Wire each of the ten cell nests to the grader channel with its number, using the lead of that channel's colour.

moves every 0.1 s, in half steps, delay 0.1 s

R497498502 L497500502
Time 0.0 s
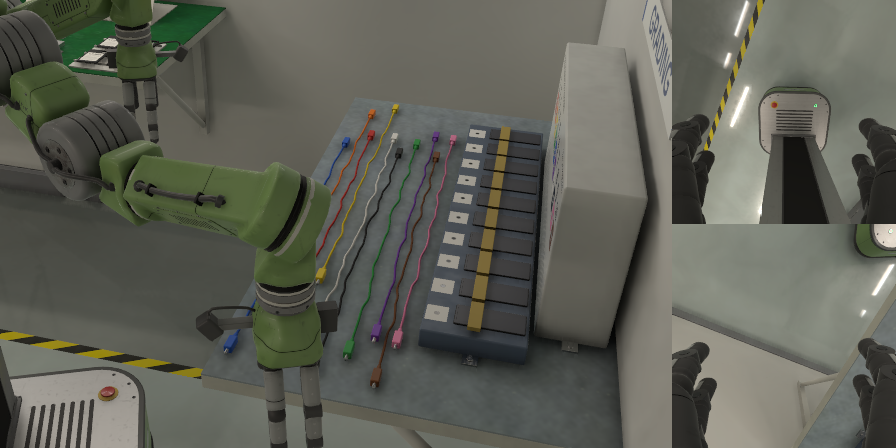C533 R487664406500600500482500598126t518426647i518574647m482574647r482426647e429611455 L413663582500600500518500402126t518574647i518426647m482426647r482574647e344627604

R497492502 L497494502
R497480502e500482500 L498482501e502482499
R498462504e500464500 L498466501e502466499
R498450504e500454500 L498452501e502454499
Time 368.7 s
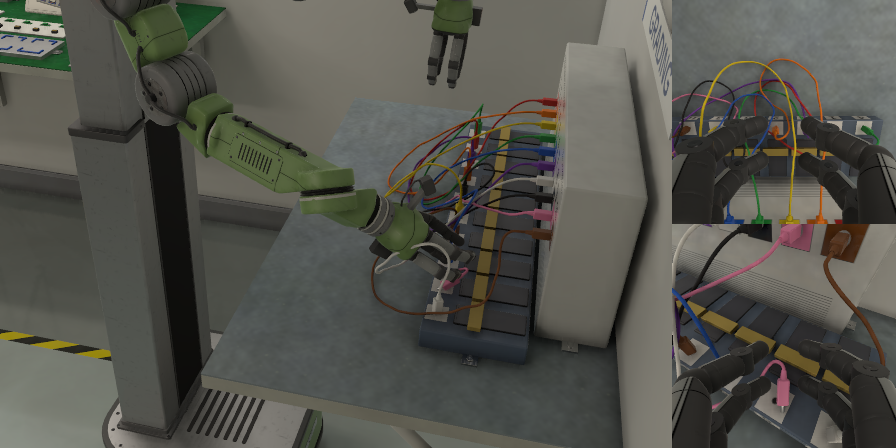C533 R548680500578560518526495403025t518480646i518520647m482520647r482480647e439626534 L552645595496600501528500596028t519522646i518478646m482478646r482522646e486605621

R498498501495504532500
R498500501497506531500
R498498501498506529500
R497498499498506524500
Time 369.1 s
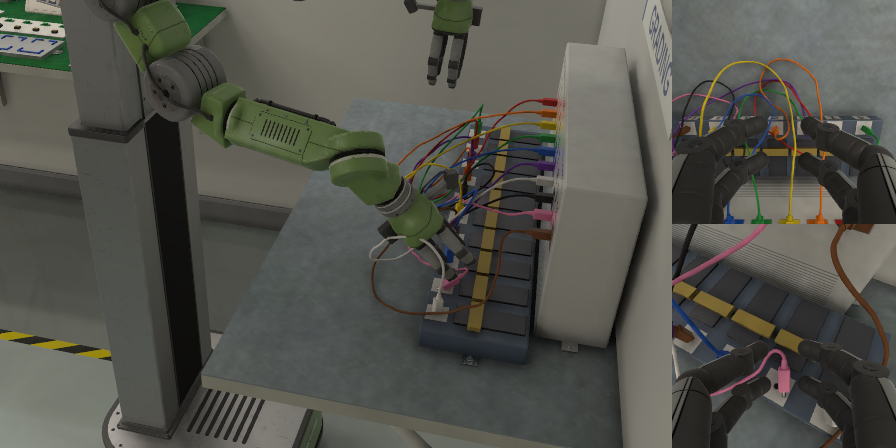C533 R548681500561578513524498403025t518480646i518520647m482520647r482480647e444623531 L552645595496600501528501596028t519522646i518478646m482478646r482522646e486605621

R497498499497504520500
R497498502498502513500
hold
hold
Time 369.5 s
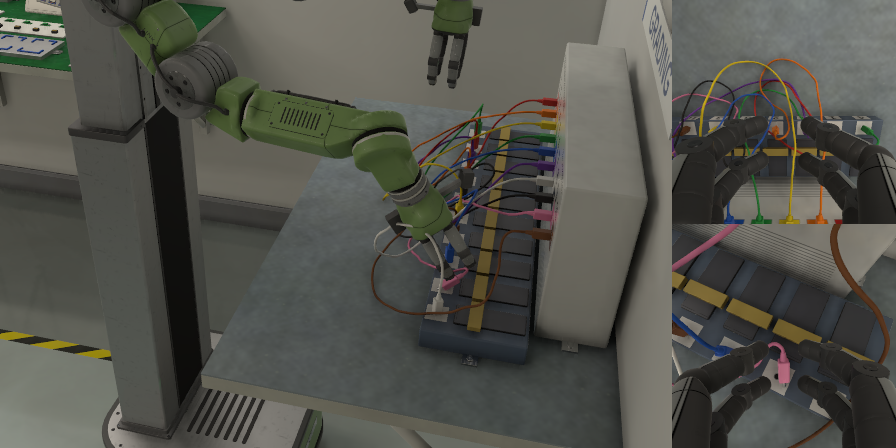C533 R547681500550586510521500402025t518480646i518520647m482520647r482480647e448621529 L552645595496600501528501596028t519522646i518478646m482478646r482522646e486605621

hold
hold
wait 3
R504508502502500499500 L497498502
R508516502501500497500
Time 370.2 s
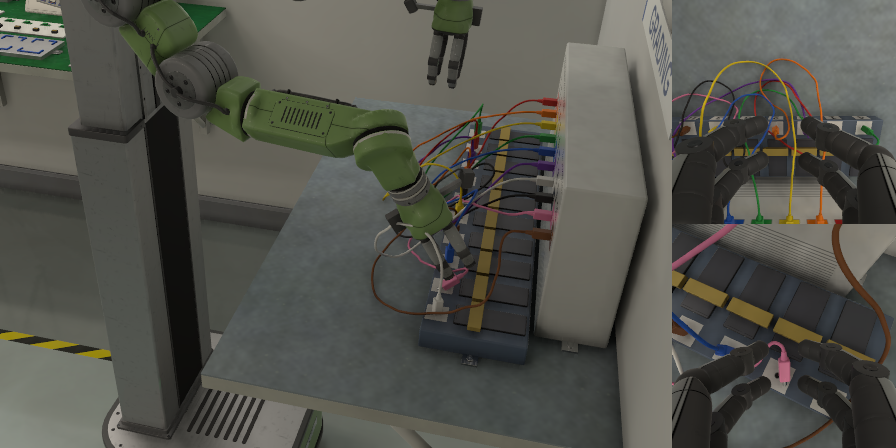C533 R548681500550586510521500402025t518480646i518520647m482520647r482480647e448621529 L552645595496600501528501596028t519522646i518478646m482478646r482522646e486605621

R511522503500500496500
R511524503501502495500
R509520504
R506514503501500495500
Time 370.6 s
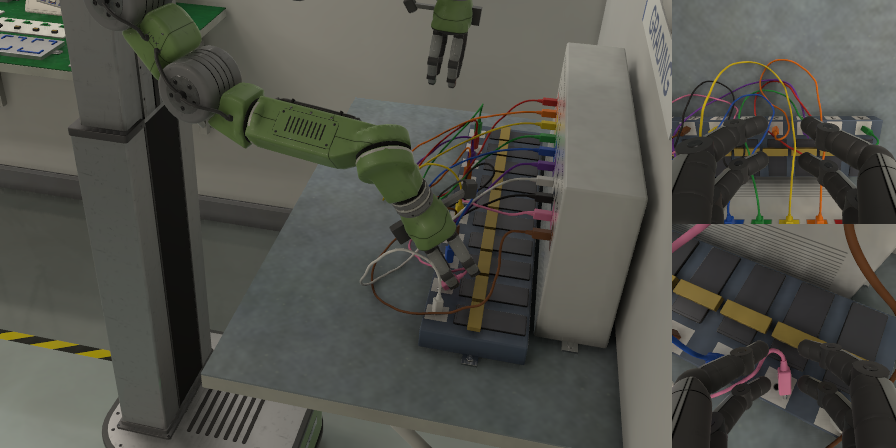C533 R550686500552585511520500402025t518480646i518520647m482520647r482480647e449622529 L552645596496600501528501596028t519522646i518478646m482478646r482522646e486605621

R504508502
R501506502501500497500
R501502502
hold
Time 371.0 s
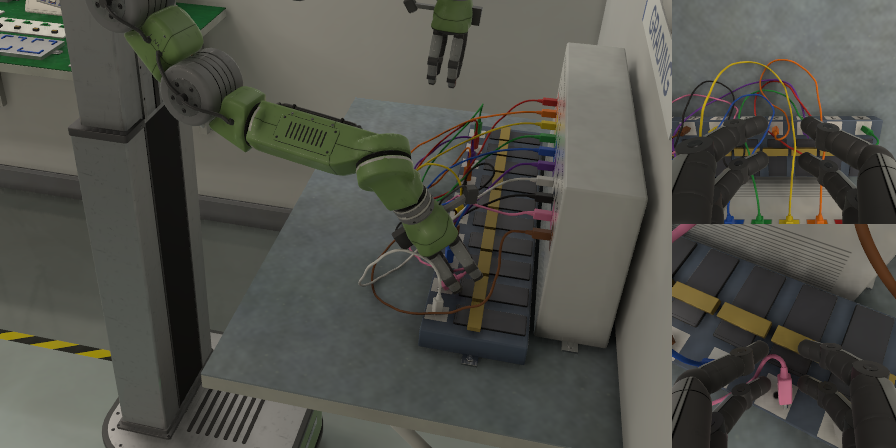C533 R552688501554583512520501402025t518480646i518520647m482520647r482480647e450623528 L552645596496600501528501596028t519522646i518478646m482478646r482522646e486605621

hold
Rt500502500i500497500m500497500r500503500
Rt500504500i500495500m500495500r500505500
Rt500504500i500495500m500495500r500505500
Rt500504500i500495500m500495500r500505500
Rt500504500i500495500m500495500r500505500
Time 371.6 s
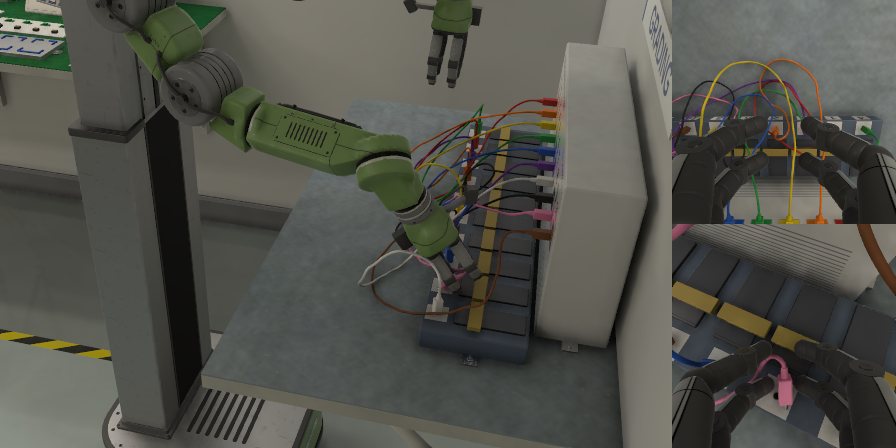C533 R552688501554583511520501402017t518483646i518516647m482516647r482483647e450623528 L552645596496600501528501596028t519522646i518478646m482478646r482522646e486605621

Rt500504500i500495500m500495500r500505500
Rt500504500i500495500m500497500r500503500
Rt500504500i500495500m500500499r500500499
Rt500504500i500495500m500500499
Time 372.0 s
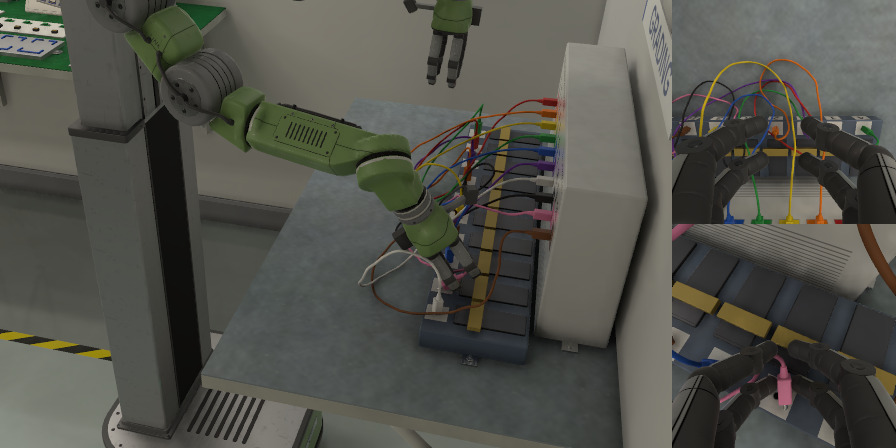C533 R552688501554583511520501402007t518488646i518511647m482513647r482486647e450623528 L552645596496600501528501596028t519522646i518478646m482478646r482522646e486605621

Rt500504500i500495500
Rt500504500
Ri500499500
Rt500509495i500484492m500484493r500515494
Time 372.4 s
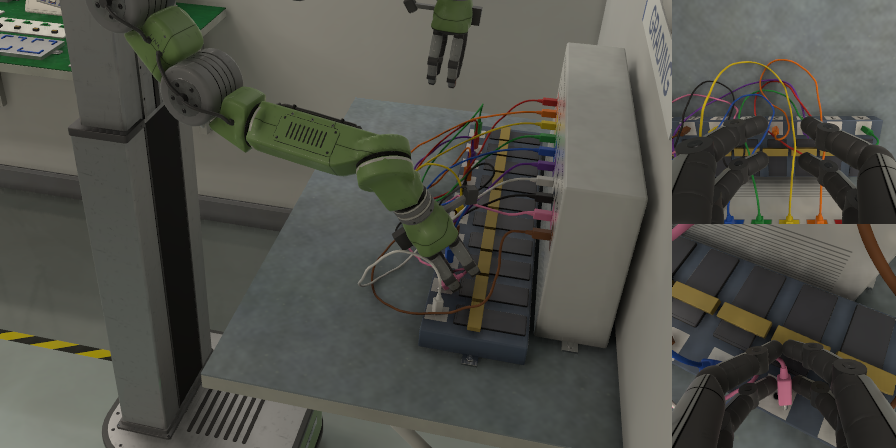C533 R552688501554583511520501402000t518492647i518506647m482514647r482486647e450623528 L552645596496600501528501596028t519522646i518478646m482478646r482522646e486605621

Rt500504498i500491496m500491497r500508497
Rt500501499i500495498m500496499r500504499
Ri500496498m500496499
hold
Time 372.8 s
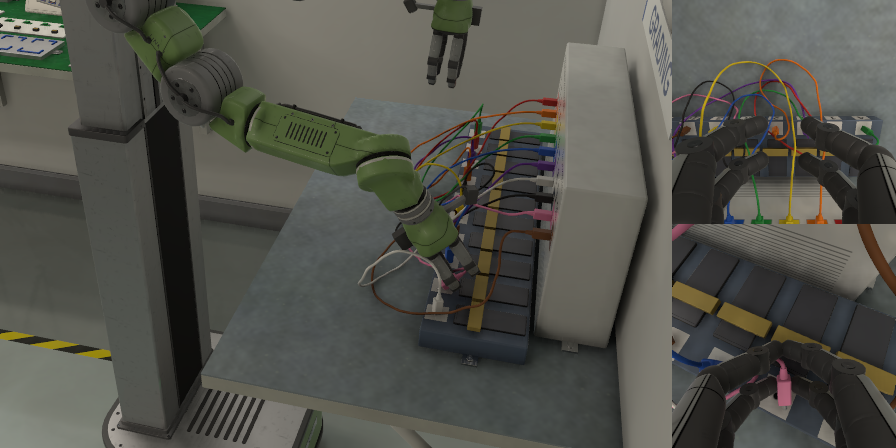C533 R552688501554583511520501402000t518493646i518505647m482512646r482487646e450623528 L552645596496600501528501596028t519522646i518478646m482478646r482522646e486605621

hold
hold
Rt500502499
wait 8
Rt500488500i500513500
Ri500512500
Ri500513500
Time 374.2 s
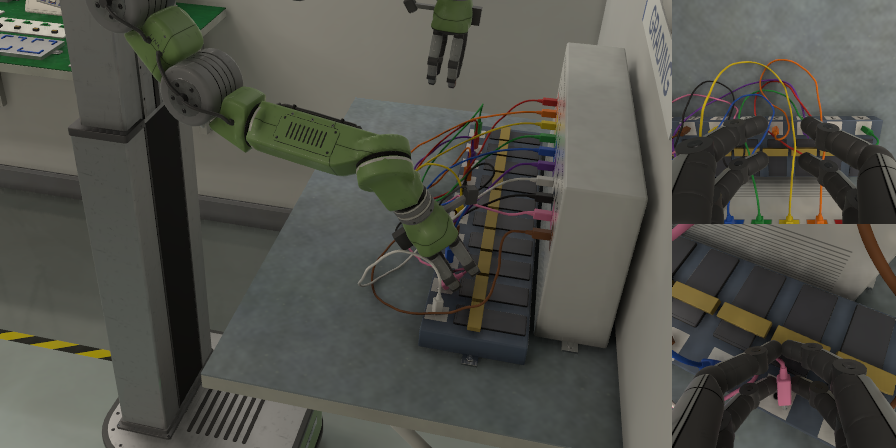C533 R552688501554583511520501402001t518490646i518507646m482512646r482487646e450623528 L552645596496600501528501596028t519522646i518478646m482478646r482522646e486605621

hold
hold
hold
hold
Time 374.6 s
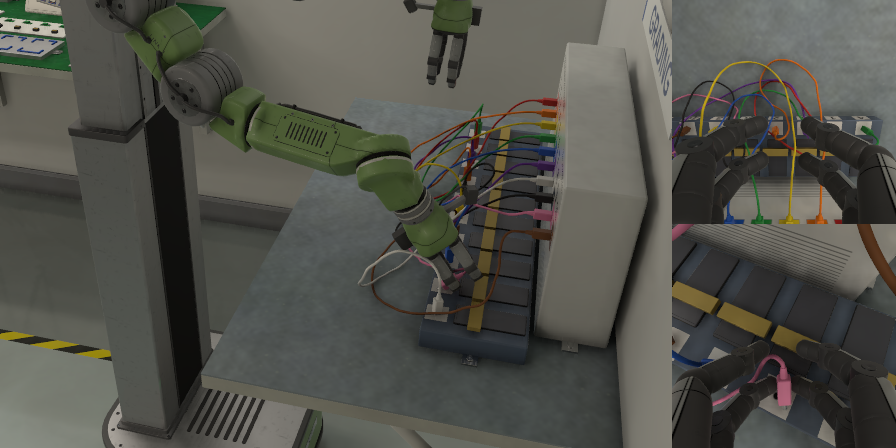C533 R552688501554583511520501402023t518480646i518519646m482512646r482487646e450623528 L552645596496600501528501596028t519522646i518478646m482478646r482522646e486605621

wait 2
Rm500483491r500518491
Rm500481490
Rm500482491
hold
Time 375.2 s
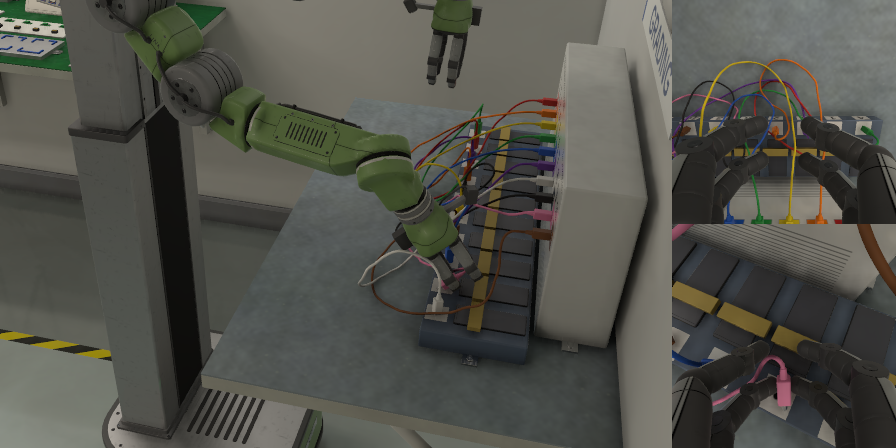C533 R552688501554583511520501402024t518480646i518520646m482511645r482488646e450623528 L552645596496600501528501596028t519522646i518478646m482478646r482522646e486605621

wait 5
R498490501
R498482501499500498500
R496480500500500491500
R496482500503498485500
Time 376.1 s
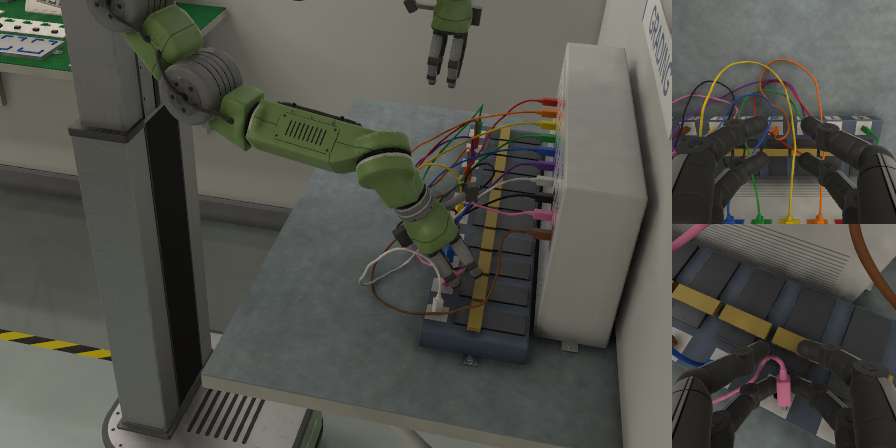C533 R552687501554583511520500402024t518480646i518520646m482511645r482487646e449623528 L552645596496600501528501596028t519522646i518478646m482478646r482522646e486605621

R494484501503496477500
R493486499503498473500
R491490500504498470500
R491490500506498469500
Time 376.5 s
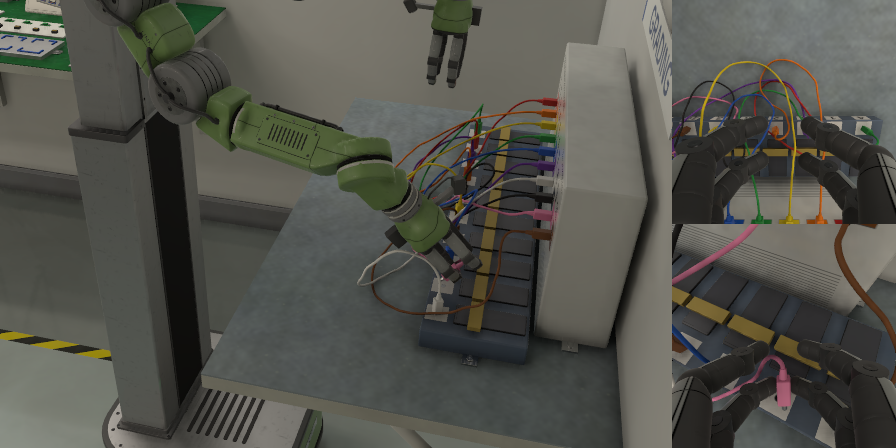C533 R551683501566574514522499402024t518480646i518520646m482511645r482487646e444624531 L552645596496600501528501596028t519522646i518478646m482478646r482522646e486605621

R491490500506500467500
R489490501507502464500
R488490502506504462500
R488492502506506462500
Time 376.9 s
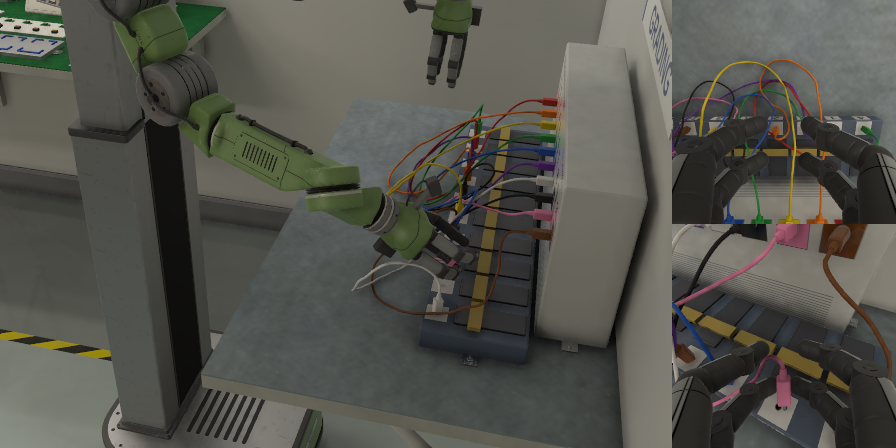C533 R550681501582555517522499402024t518480646i518520646m482511645r482487646e439627535 L552645596496600501528501596028t519522646i518478646m482478646r482522646e486605621

R487496501507508464500
R487496501507510464500
R487498505505512465500
R487498505505514468500
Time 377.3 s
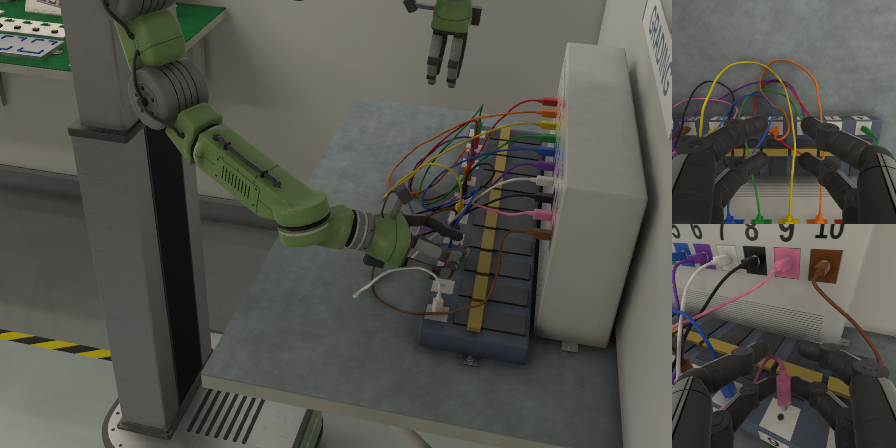C533 R547679501594531514516499401024t518480646i518520646m482511645r482487646e434631539 L552645596496600501528501596028t519522646i518478646m482478646r482522646e486605621

R486500503504514470500
R488500502504512470500
R489500504503512473500
R490500503502510478500
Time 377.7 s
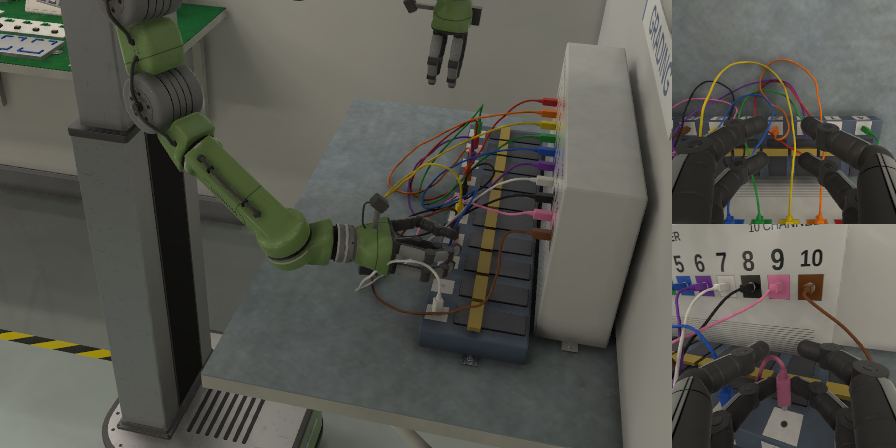C533 R545679501600508505505500400024t518480646i518520646m482511645r482487646e432634541 L552645596496600501528501596028t519522646i518478646m482478646r482522646e486605621

R494500501500506488500
hold
hold
hold
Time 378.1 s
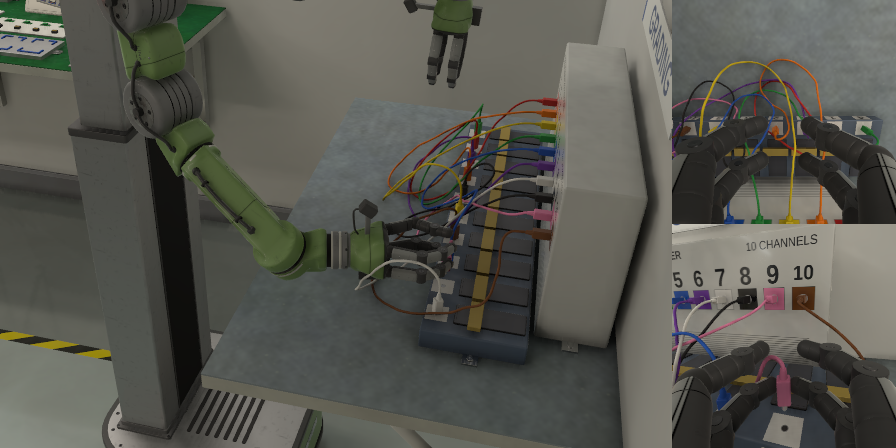C533 R544678501600499500500500400024t518480646i518520646m482511645r482487646e432635540 L552645596496600501528501596028t519522646i518478646m482478646r482522646e486605621

R498508501
R498516501
R498520501
R498520501503500501500
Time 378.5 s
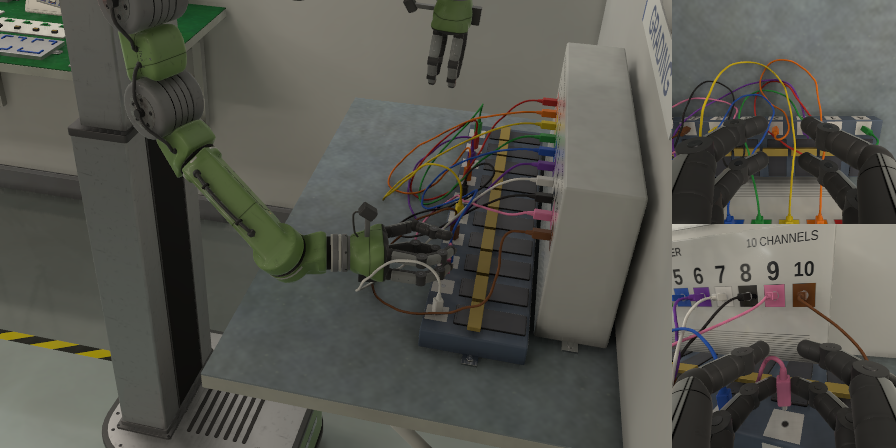C533 R544680501600499501501500400024t518480646i518520646m482511645r482487646e433636540 L552645596496600501528501596028t519522646i518478646m482478646r482522646e486605621

R499520503
R498514501
R497512502
R497512502498500501500
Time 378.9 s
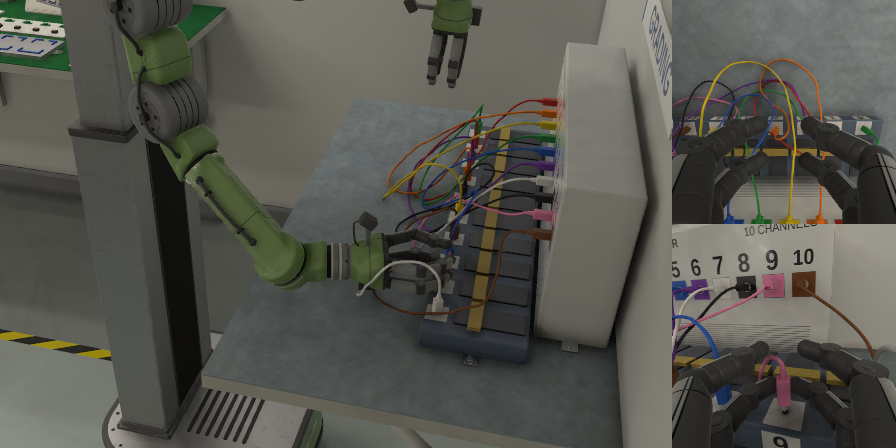C533 R544684501600499501501501400024t518480646i518520646m482511645r482488646e435636538 L552645596496600501528501596028t519522646i518478646m482478646r482522646e486605621

R497514502499500503500
R497518502
R494520501502500503500
R494518501 L500500500
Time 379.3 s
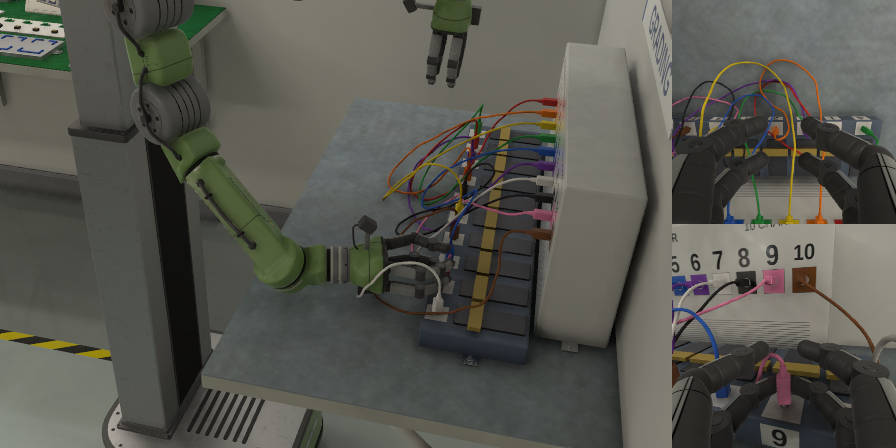C533 R544687502600499501501500400024t518480646i518520646m482511645r482488645e436637537 L552645596496600501528501596028t519522646i518478646m482478646r482522646e486605621

hold
hold
R501504502499500503500
hold
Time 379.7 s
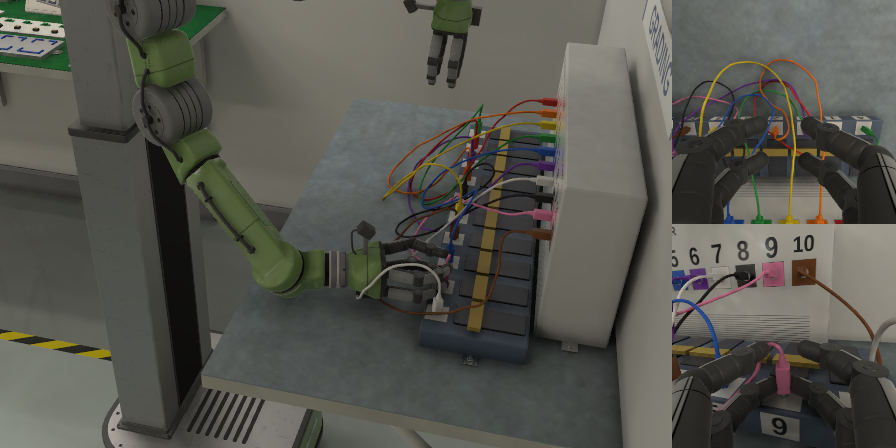C533 R544688501600500501501501400024t518480646i518520646m482511645r482488645e436637537 L552645596496600501528501596028t519522646i518478646m482478646r482522646e486605621

R501496502500500500500
R501490502501500497500
R501490502
R500492500501498497500
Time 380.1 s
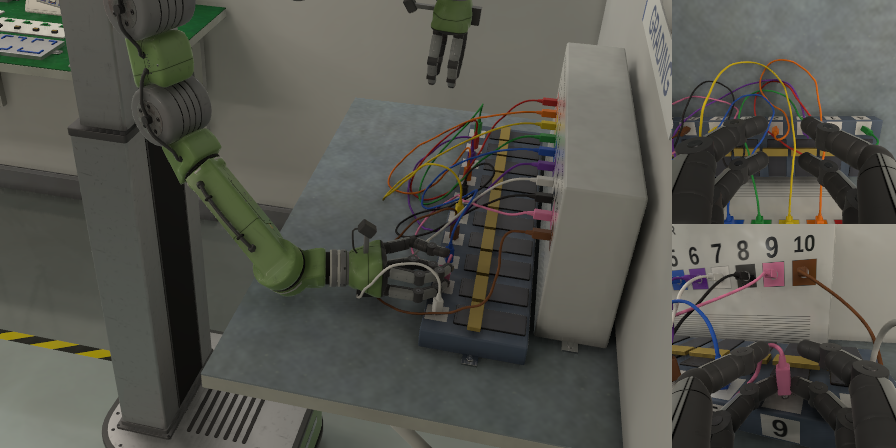C533 R544688501600500500500501400024t518480646i518520646m482511645r482488645e436637537 L552645596496600501528501596028t519522646i518478646m482478646r482522646e486605621

hold
hold
hold
R496498500
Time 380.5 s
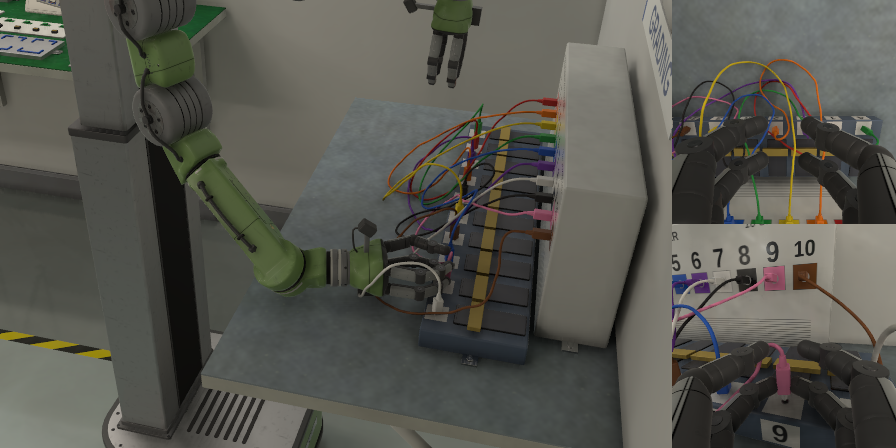C533 R544687502600499501501501400024t518480646i518520646m482511645r482488645e436637537 L552645596496600501528501596028t519522646i518478646m482478646r482522646e486605621

R496496500502502499500
hold
R497500502
R497504502
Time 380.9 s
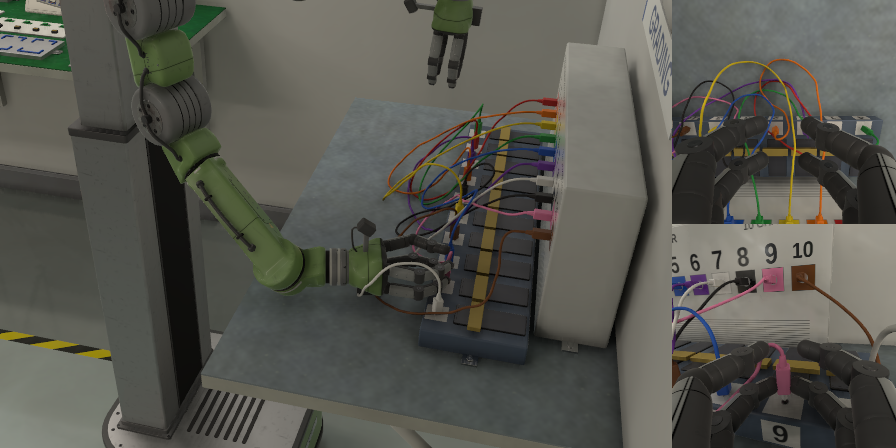C533 R544687501600499501501502400024t518480646i518520646m482511645r482488645e436637537 L552645596496600501528501596028t519522646i518478646m482478646r482522646e486605621

R498506501
R499506498
R498508501
hold
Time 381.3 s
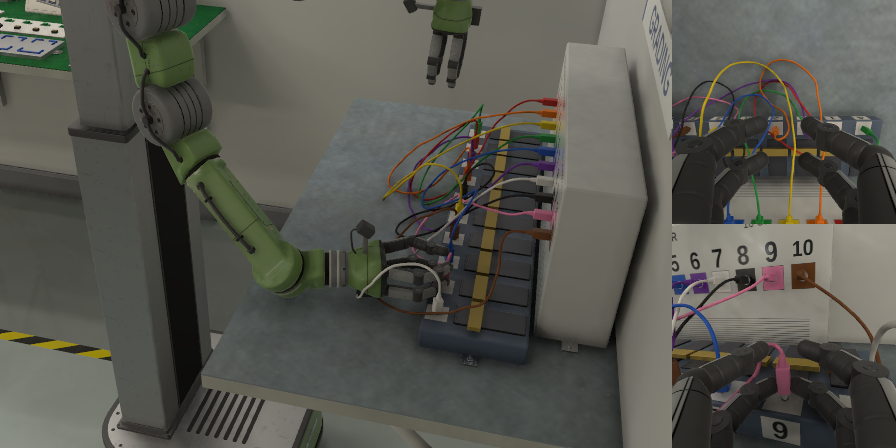C533 R544688501600498501501502400024t518480646i518520646m482511645r482488645e436637537 L552645596496600501528501596028t519522646i518478646m482478646r482522646e486605621

hold
R497506502
R497508502501498502500
R497510499501490502500
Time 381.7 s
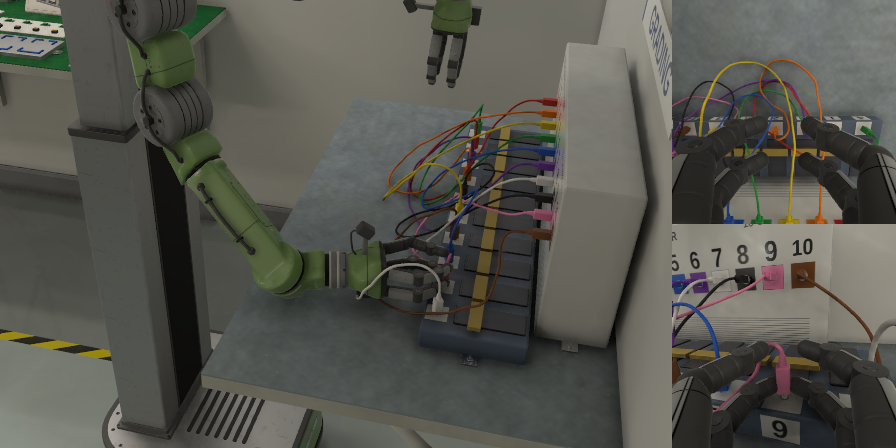C533 R544688501600498500501502400024t518480646i518520646m482511645r482488645e437637537 L552645596496600501528501596028t519522646i518478646m482478646r482522646e486605621

R497510499501480502500
R499510498499474503500
R499510498499476503500
R498510501501494502500
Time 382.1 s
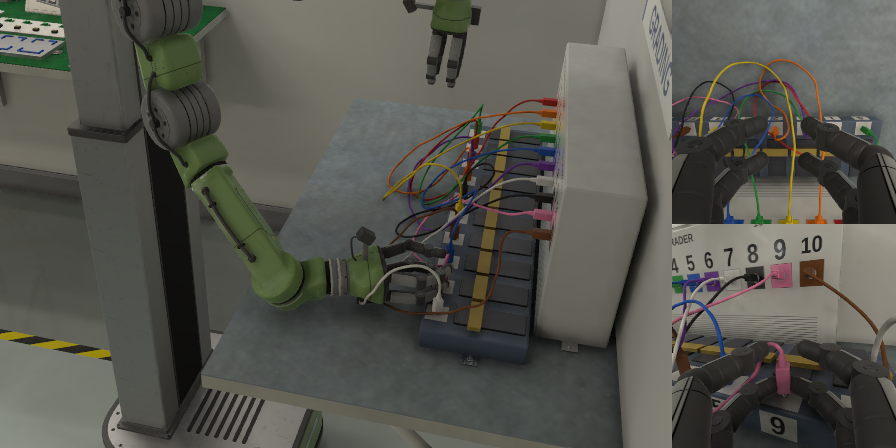C533 R544688501599498513513501401024t518480646i518520646m482511645r482488645e441637533 L552645596496600501528501596028t519522646i518478646m482478646r482522646e486605621

R496510505501514502500
R495508507501524502500
R495508507501524502500
R497510506501516502500
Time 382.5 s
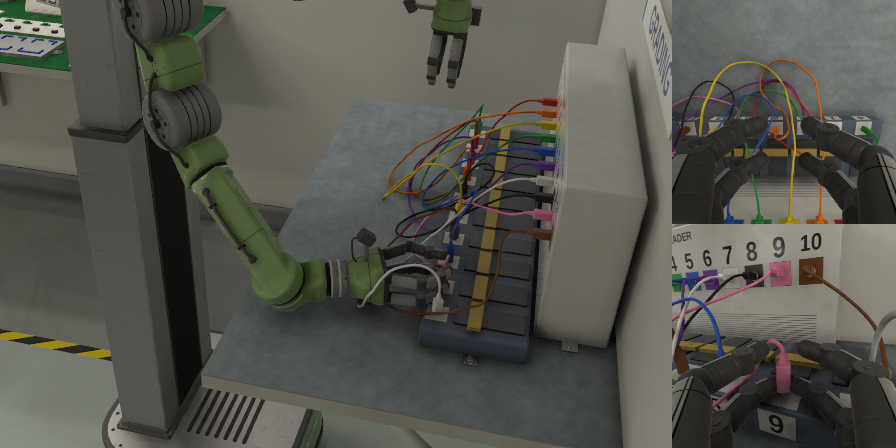C533 R544689501600499508508502400024t518480646i518520646m482511645r482487645e440637535 L552645596496600501528501596028t519522646i518478646m482478646r482522646e486605621

hold
hold
hold
hold
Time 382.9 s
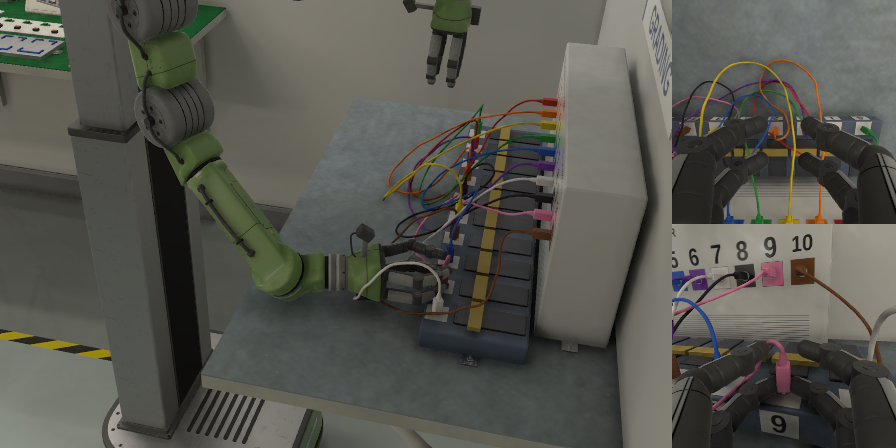C533 R543689501600499501501502400024t518480646i518520646m482511645r482487645e437637536 L552645596496600501528501596028t519522646i518478646m482478646r482522646e486605621

L502500499
hold
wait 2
R497504502500500500500m500510502r500492502
R498500504m500512502r500490502
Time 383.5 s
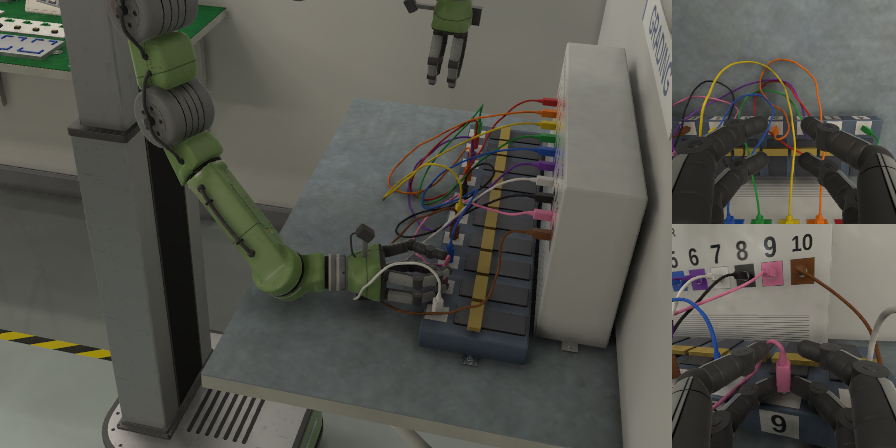C533 R543689501600499501501502400024t518480646i518520646m482511645r482487645e437637536 L552645596496600501528501596028t519522646i518478646m482478646r482522646e486605621

R499498503m500512502r500489502
Rm500509501r500496500
Rr500501499
hold
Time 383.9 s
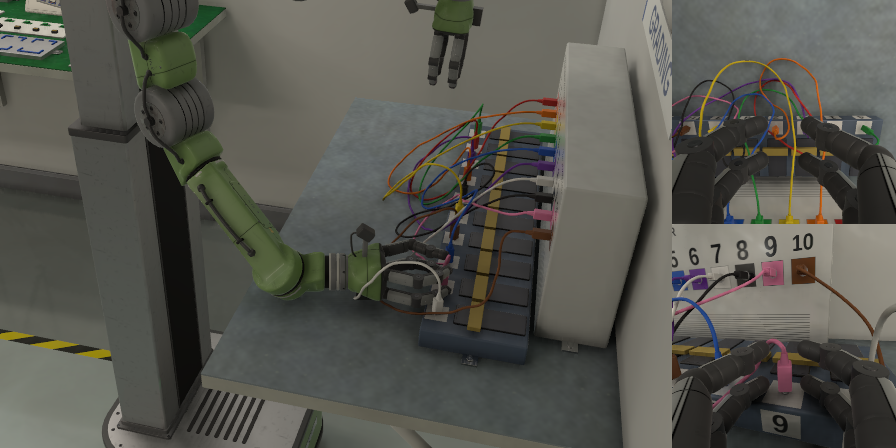C533 R544689501600499500501502400024t518480646i518520646m482524647r482478647e437637537 L553645595496600501528501596028t519522646i518478646m482478646r482522646e486605621

R497488499m500498500r500502500
R497480499m500495499
R498476501497500499500
R498474501
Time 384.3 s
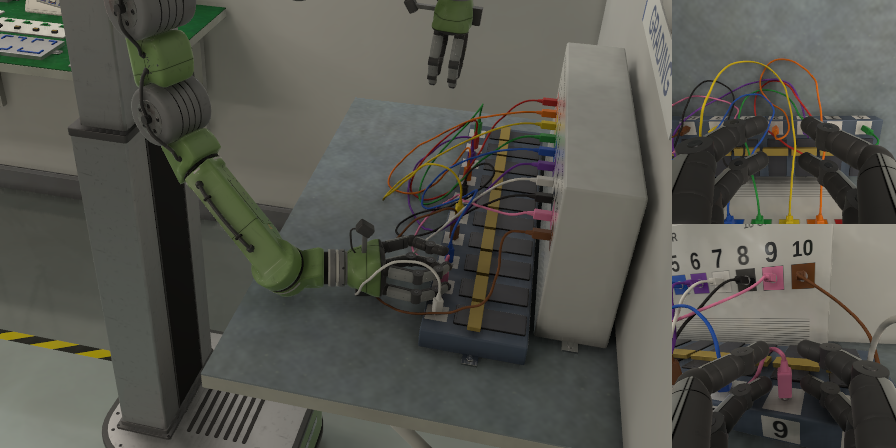C533 R543687501600499501501502400024t518480646i518520646m482522647r482480647e436637538 L552645595496600501528501596028t519522646i518478646m482478646r482522646e486605621

R498476501498500501500m500498500
R498476501
R498484501
hold
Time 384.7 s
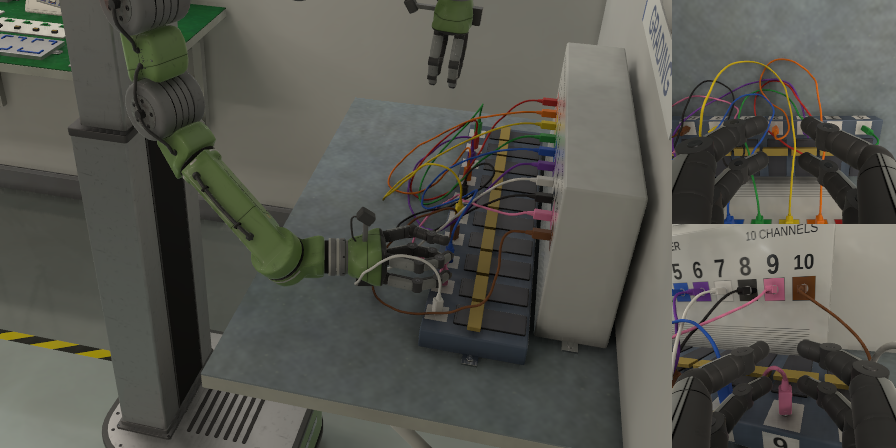C533 R543682502600500501501500400024t518480646i518520646m482520646r482481647e433636540 L552645596496600501528501596028t519522646i518478646m482478646r482522646e486605621

hold
hold
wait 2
L497498502
L495498503
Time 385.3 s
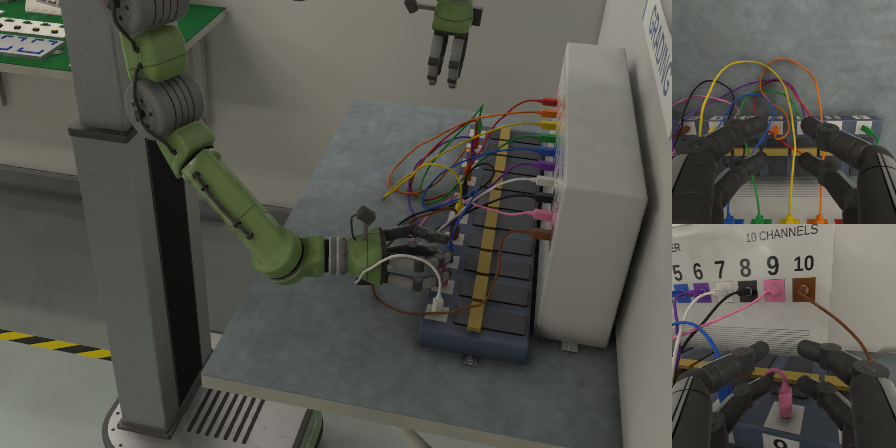C533 R543682501600499501501500400024t518480646i518520646m482519646r482481647e433636540 L552645596496600501528501596028t519522646i518478646m482478646r482522646e486605621

hold
hold
hold
R500500500t500504500i500496500m500495500r500505500
R500502500
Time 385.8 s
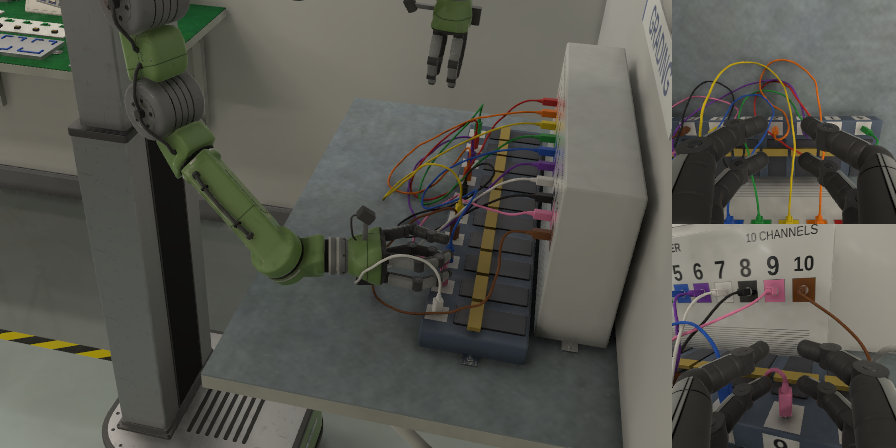C533 R543682501600499501501500400023t518480646i518519646m482519646r482481647e433636540 L552645596496600501528501596028t519522646i518478646m482478646r482522646e486605621

Rt500504500i500496500m500495500r500505500
Rt500504500i500496500m500495500r500505500
Rt500504500i500496500m500495500r500505500
Rt500504500i500496500m500495500r500505500
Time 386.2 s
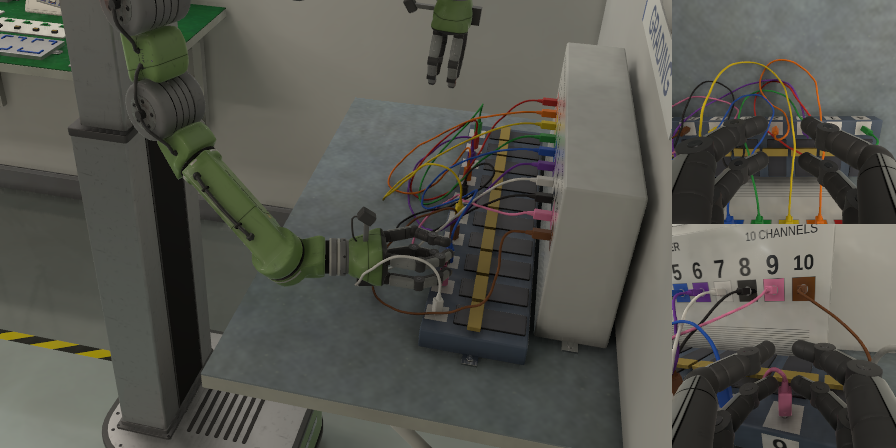C533 R544682501600499501501500400012t518486646i518514646m482513647r482487647e433636540 L552645596496600501528501596028t519522646i518478646m482478646r482522646e486605621

Rt500504500i500496500m500495500r500505500
Rt500504501i500496501m500500499r500501500
Rt500504500i500496500m500500499
Rt500505500i500495500
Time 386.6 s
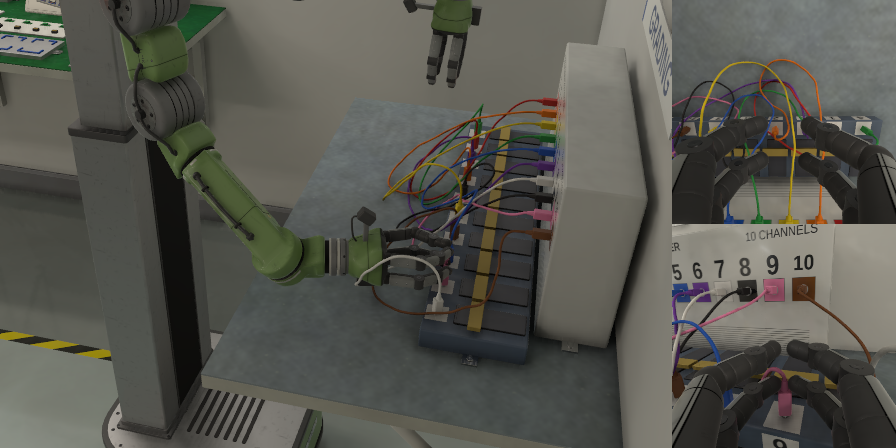C533 R544682501600499501501500400003t518491647i518510647m482511647r482489647e433636540 L552645596496600501528501596028t519522646i518478646m482478646r482522646e486605621

Rt500501499i500498499m500498499r500503498
Rt500510495i500485493m500483493r500518492
Rt500523485i500467477m500465478r500536477
Rt500528481i500462471m500459471r500541470
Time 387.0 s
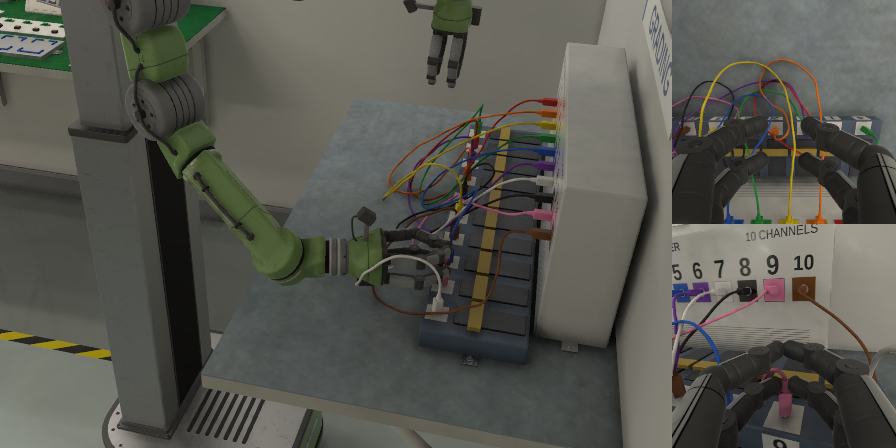C533 R544682501600499501501500400000t518495646i518506646m482510646r482492646e433636540 L552645596496600501528501596028t519522646i518478646m482478646r482522646e486605621

Rt500536471i500453454m500450454r500550453
hold
Ri500453455m500451455
Rt500534472
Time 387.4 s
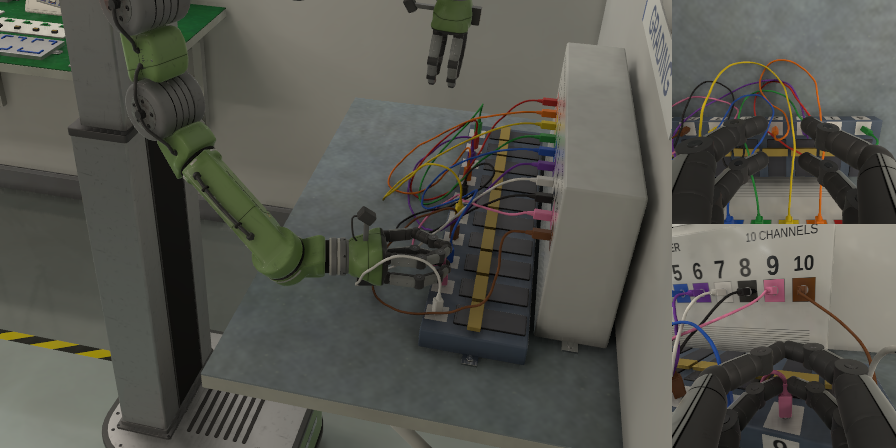C533 R544682501600499501501500400000t518497644i518505645m482508645r482493645e433636540 L552645596496600501528501596028t519522646i518478646m482478646r482522646e486605621

R498502501498500501500
R498504501498500504500
R498506501t500534473
R497512502500500504500
R497516502
